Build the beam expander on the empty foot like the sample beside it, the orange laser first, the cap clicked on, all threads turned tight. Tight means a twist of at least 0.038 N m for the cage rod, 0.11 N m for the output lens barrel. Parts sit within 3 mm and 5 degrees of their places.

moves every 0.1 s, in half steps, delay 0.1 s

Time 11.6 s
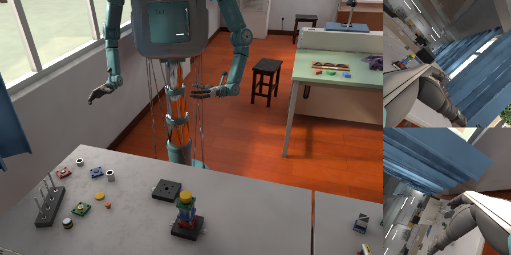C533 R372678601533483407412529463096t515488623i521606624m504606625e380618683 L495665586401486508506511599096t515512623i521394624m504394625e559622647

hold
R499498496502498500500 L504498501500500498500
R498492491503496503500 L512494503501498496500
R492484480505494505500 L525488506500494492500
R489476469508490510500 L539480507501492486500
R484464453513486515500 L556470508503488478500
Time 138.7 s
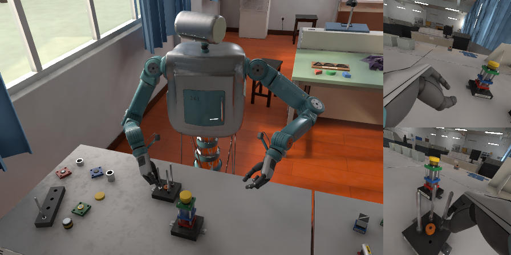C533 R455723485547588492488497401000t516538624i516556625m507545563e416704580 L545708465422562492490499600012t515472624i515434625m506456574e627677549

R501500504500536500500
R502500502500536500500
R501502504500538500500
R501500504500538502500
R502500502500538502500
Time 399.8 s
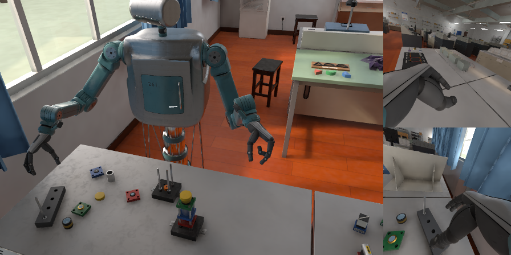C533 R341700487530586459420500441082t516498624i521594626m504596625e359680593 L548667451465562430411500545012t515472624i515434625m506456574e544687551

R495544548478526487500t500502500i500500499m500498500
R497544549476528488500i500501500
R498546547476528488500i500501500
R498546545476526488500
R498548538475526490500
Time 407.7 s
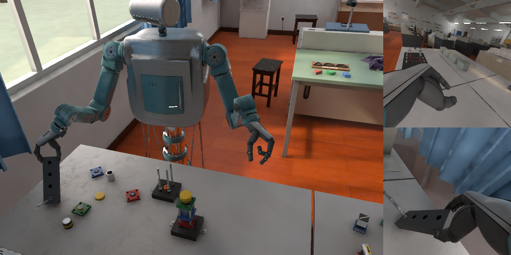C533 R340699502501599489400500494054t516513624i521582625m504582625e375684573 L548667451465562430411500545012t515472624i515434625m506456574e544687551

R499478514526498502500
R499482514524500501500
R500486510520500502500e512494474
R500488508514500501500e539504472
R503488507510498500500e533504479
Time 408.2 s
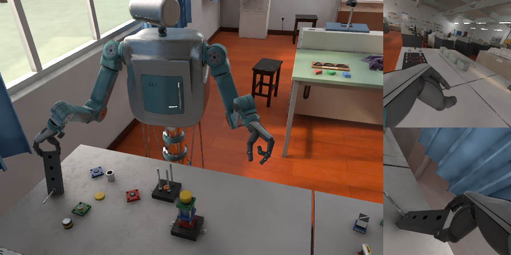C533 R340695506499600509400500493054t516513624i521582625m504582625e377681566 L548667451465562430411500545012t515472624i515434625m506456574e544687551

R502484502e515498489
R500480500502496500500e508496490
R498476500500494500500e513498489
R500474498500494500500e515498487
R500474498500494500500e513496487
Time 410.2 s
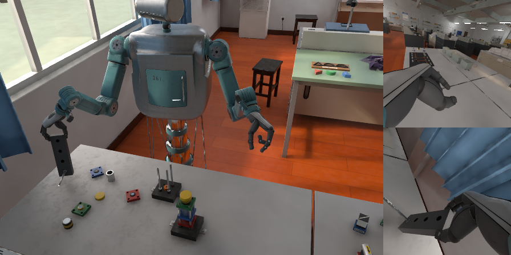C533 R344687526499599513401500486054t513513624i521581626m504582625e386680578 L552667471465562430411500545012t515472624i515434625m506456574e548687568

B436500500
Rt504539489 B434500500
B433500500
B433500500
B434500500
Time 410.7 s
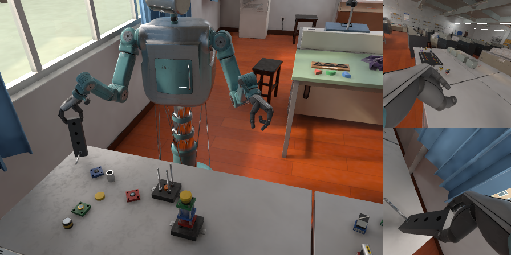C533 R351687561499599513401500486054t514513624i521581626m504582625e393680612 L559667506465562430411500545012t515472624i515434625m506456574e555687602

B437501500
B442501500
B448500500
B455500500
B464500500
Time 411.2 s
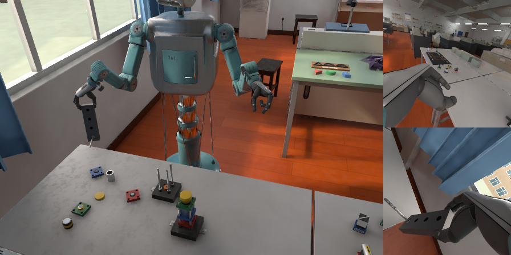C533 R358687595499599512401500486054t514513624i521581626m504582625e400680649 L566667539465562430411500545012t515472624i515434625m506456574e562687639

B473500500
B482500500
B492500500
Rt505539489
hold
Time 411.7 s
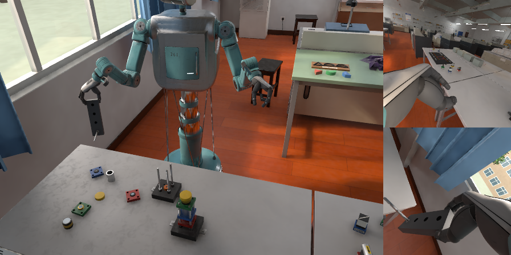C533 R359687603499599512401500486054t514513624i521581626m504582625e402680657 L568667548465562430411500545012t515472624i515434625m506456574e564687648

hold
hold
hold
hold
R502502509 L496504507
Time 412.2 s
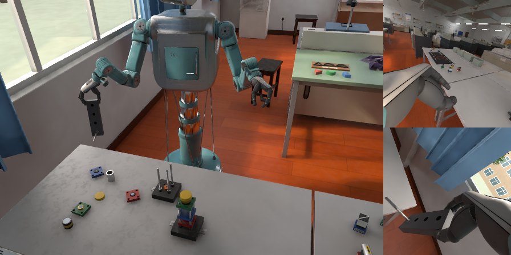C533 R359687602499599513401500486054t515513624i521581626m504582625e402680657 L568667547465562430411500545012t515472624i515434625m506456574e564687647

R503506521500498500500 L492508519502502498500
R504516538500496500500 L484518535502506498500
R505524552498496500500 L477526548504508499500
R507530561498496500500 L470532561507510497500
R508532563500496500500 L467536566507512495500
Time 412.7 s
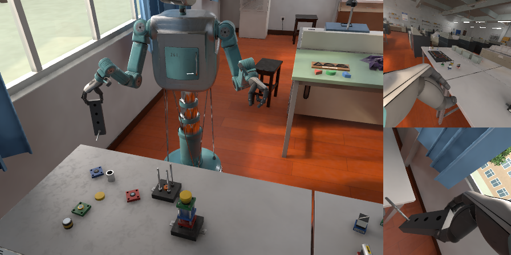C533 R361692613498599512401500483054t515513624i521581626m504582625e404686668 L563672557462564434413500550012t515472624i515434625m506456574e563690657

R506536563500496500500 L467544566507512495500
R507540561500494500500 L465546566507510497500
R507542561 L467550564507510497500e498502584
R505544559500496500500 L468554560507512495500
R506546555500496500500 L473556557505512495500e514488585
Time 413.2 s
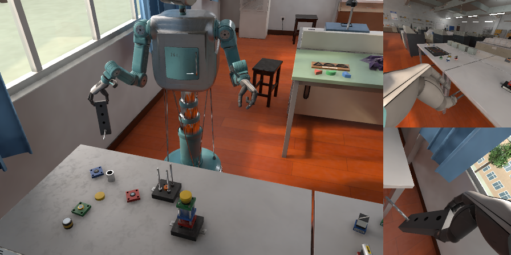C533 R362704629498599512402500479054t515513624i521581626m504582625e409693687 L554685575459570442419500558012t515472624i515434625m506456574e562691679

R507548553500496500500 L471560555505512495500e522480583
R505550552498496500500e503500589 L474564554507510495500e514478577
R505552550498496500500e482490598 L475566550507510497500e503478570
R506554548500496500500e481484592 L475568548505510497500e510474564
R506556546500496500500e497484579 L477572546505510495500e516472555
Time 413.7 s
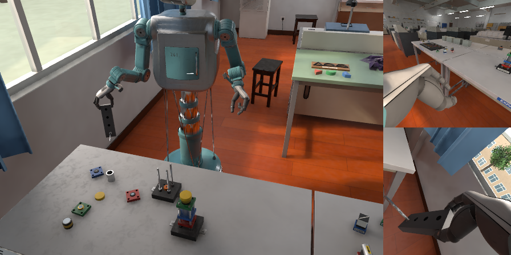C533 R363718643497599512403500475054t515513624i521581626m504582625e409692710 L546702589456574449424500565012t515472624i515434625m506456574e565686699

R505556544500496500500e502484572 L480574543505510495500e506478546
R505556544498496500500e497480567 L479574538505510495500e498482538
R505558542e501478560 L480568536505510497500e508482528
R505558542498498500500 L482560533505508497500e512484519
R505556540500496500500 L491544523
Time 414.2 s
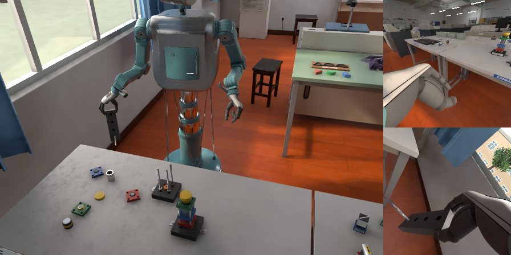C533 R365734654497599512404500472054t515513624i521581626m504582625e410687727 L541721599455578456430500572012t515472624i515434625m506456574e567680708

R504552538 L495526513502504498500
R502538527 L497512505
R502522517498498500500 L500504502
R502508509
hold
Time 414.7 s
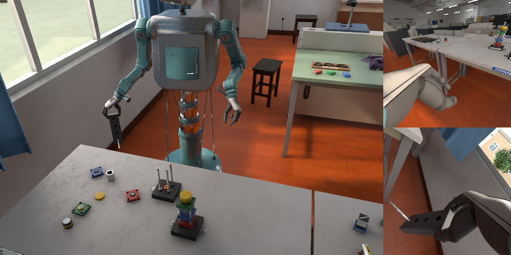C533 R365744661497599512405500470054t515513624i521581626m504582625e413685732 L540724601455579458432500573012t515472624i515434625m506456574e566680709

R500498500
hold
Rt502539489
hold
hold
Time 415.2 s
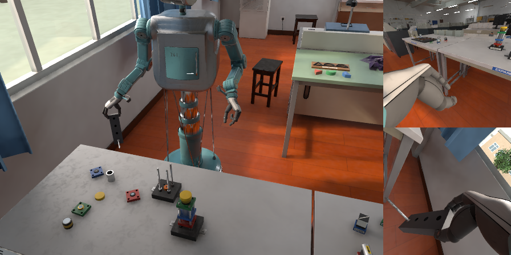C533 R365744661497599512405500470054t515513624i521581626m504582625e413685732 L540724601455579458432500573012t515472624i515434625m506456574e566680709

hold
hold
B501499498
B501498493
B502497488
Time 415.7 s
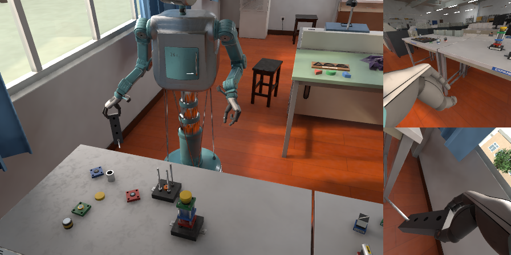C533 R365744662497599512404500471054t515513624i521581626m504582625e413685733 L539724601455579458432500574012t515472624i515434625m506456574e566680708

B502495483
B502494478
B503493474
B504491469
B504490465
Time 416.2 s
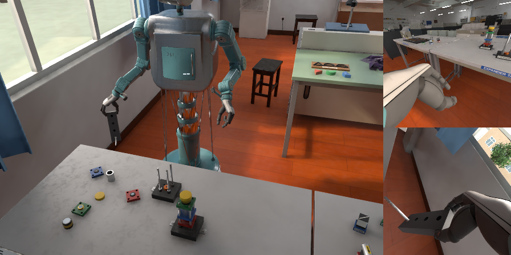C533 R358744672498599512402500479054t515513624i521581626m504582625e412685738 L527724595451579463439500579012t515472624i515434625m506456574e563680700

B505488460
B505487456
B506486452
B506485448
B506484443
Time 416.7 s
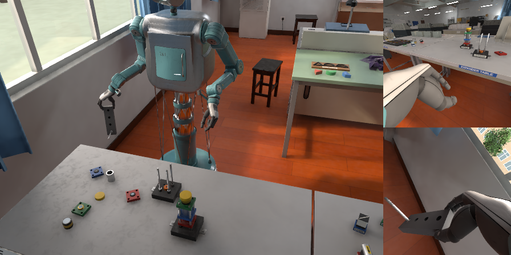C533 R348744693500599512400500497054t515513624i521581626m504582625e413685749 L501724589445579472454500589012t515472624i515434625m506456574e555680686

B506483440
B507482437
B508481434
B508480430
B508479427
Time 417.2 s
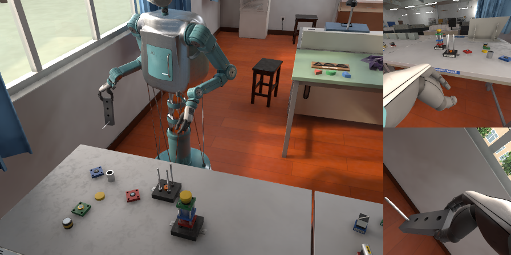C533 R341744725503599512402500521054t515513624i521581626m504582625e418685763 L464724586440579486477500597012t515472624i515434625m506456574e540680668

B508478425
B508478423
B508477421
B509476419
B509476417
